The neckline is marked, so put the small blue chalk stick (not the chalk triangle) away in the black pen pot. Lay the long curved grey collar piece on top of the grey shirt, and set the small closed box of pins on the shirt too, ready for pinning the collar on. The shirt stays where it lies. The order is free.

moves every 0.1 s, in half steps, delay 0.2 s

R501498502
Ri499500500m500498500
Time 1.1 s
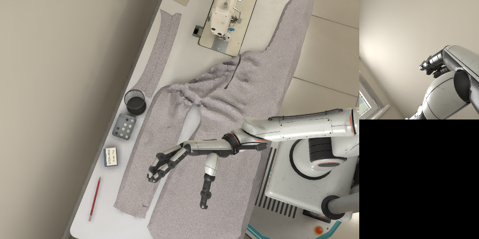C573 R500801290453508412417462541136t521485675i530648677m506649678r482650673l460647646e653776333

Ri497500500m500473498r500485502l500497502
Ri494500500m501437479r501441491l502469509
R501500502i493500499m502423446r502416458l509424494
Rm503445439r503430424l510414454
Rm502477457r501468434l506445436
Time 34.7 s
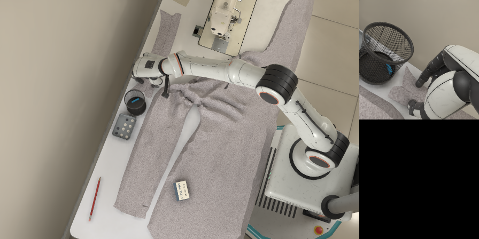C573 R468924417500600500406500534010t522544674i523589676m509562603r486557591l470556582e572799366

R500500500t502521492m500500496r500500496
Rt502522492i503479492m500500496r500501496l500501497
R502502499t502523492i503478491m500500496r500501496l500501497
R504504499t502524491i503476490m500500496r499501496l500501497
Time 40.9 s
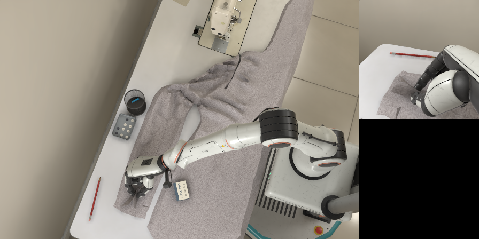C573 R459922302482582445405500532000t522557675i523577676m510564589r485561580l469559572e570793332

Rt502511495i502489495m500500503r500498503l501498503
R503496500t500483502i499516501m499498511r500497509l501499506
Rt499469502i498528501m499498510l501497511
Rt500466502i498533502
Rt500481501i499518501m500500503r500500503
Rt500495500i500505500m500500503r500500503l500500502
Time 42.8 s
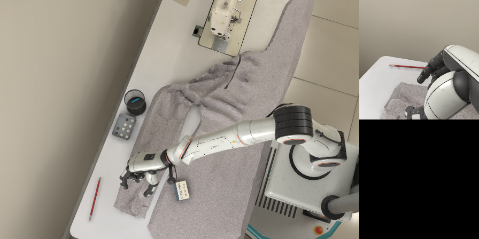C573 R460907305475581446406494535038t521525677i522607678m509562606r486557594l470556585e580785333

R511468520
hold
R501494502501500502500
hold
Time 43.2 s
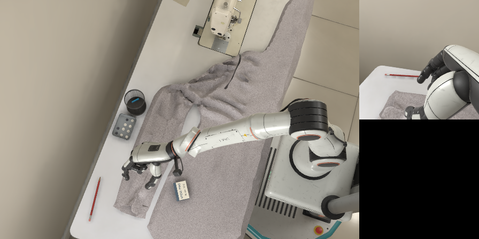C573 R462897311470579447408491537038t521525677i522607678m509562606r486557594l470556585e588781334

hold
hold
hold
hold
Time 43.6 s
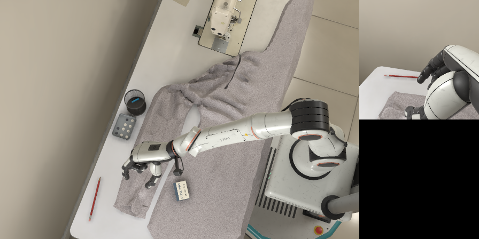C573 R462897311470579447408490537038t521525677i522607678m509562606r486557594l470556585e588781334

hold
hold
hold
hold
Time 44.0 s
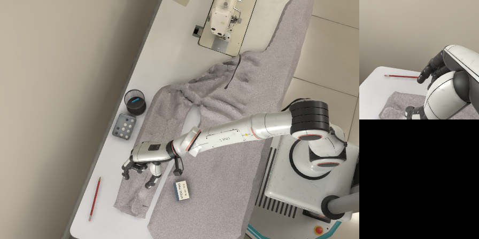C573 R462897311470579447408490537038t521525677i522607678m509562606r486557594l470556585e588781334

hold
hold
hold
hold
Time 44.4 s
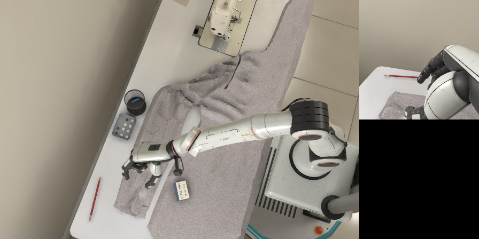C573 R462897311470579447408490537038t521525677i522607678m509562606r486557594l470556585e588781334

done
